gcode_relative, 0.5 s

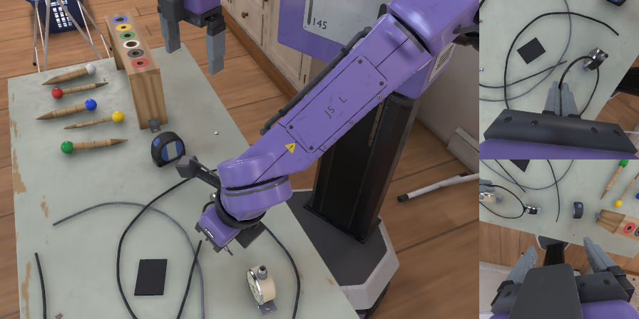R 399 -144 296, 0 0 -100, 0 -100 0, 94. L 559 55 115, -4 -35 -94, -100 5 2, 6. Base. Camera 834 335 681, -54 -46 -71, -65 76 0

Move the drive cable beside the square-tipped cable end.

T2 G91 G1 X-25.7 Y-27.2 Z18.4 A-15.7 B-0.3 C16.9 S0.0
